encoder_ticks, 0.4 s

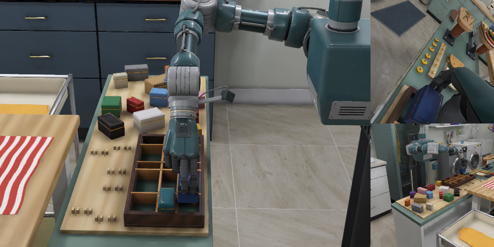R joints 99 6 -103 96 99 -41 -3, 416 233 917, 0 0 -100, 0 100 0, 62, tips 15 9 124, 23 86 125, 6 86 125, -10 42 56, -22 41 51. Torso joints 630. Base. Camera 411 1326 1647, 1 -88 -47, -100 -2 1
3172,2121,881,3142,3176,1585,2016,62,15,9,124,23,86,125,6,86,125,-10,42,56,-22,41,51,630,0,0,2048

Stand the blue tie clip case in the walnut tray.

3157,2116,877,3133,3174,1585,2005,48,15,24,123,23,78,125,6,78,124,-11,42,56,-21,40,52,630,0,0,2048
